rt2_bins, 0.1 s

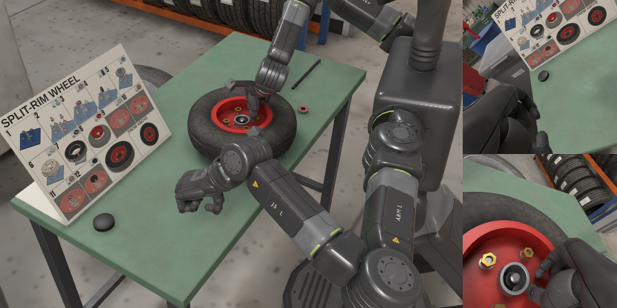R 428 -40 82, 0 1 -100, 58 -81 -1, 4, tips 19 34 124, 16 63 125, 6 44 74, -10 40 66, -21 39 60. L 372 421 169, 0 0 -100, -100 0 0, 9, tips 18 -30 106, 18 -65 108, 6 -43 74, -10 -40 66, -21 -39 59. Base. Camera 42 1039 940, 29 -69 -66, -92 -39 0

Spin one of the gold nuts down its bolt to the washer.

0 124 133 128 128 128 128 247 127 127 129 128 128 128 128 128 128 128 128 128 128 128 128 128 128 128 128 128 128 229 128 128 128 128 128 128 128 128 128 128 128 128 128 128 128 128 128 128
